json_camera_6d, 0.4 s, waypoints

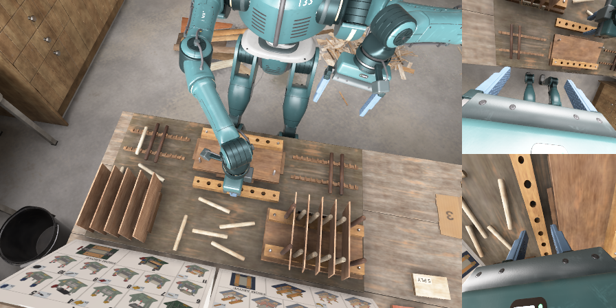R 14 90 850, 1 43 90, 20 -88 42, 46. L 271 -126 716, -17 55 82, -95 -30 1, 110. Base. Camera 874, 0 -44 -90
{"right": {"position": [0.014, 0.090, 0.850], "rotation": [-0.979, -0.179, 0.095, 0.202, -0.883, 0.424], "gripper": 0.046}, "left": {"position": [0.271, -0.126, 0.716], "rotation": [-0.249, 0.777, -0.578, -0.954, -0.300, 0.009], "gripper": 0.110}, "base": [0.000, 0.000, 0.000]}

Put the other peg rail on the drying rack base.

{"right": {"position": [0.015, 0.102, 0.875], "rotation": [-0.981, -0.171, 0.091, 0.194, -0.884, 0.425], "gripper": 0.043}, "left": {"position": [0.271, -0.126, 0.716], "rotation": [-0.249, 0.777, -0.578, -0.954, -0.300, 0.008], "gripper": 0.110}, "base": [0.000, 0.000, 0.000]}
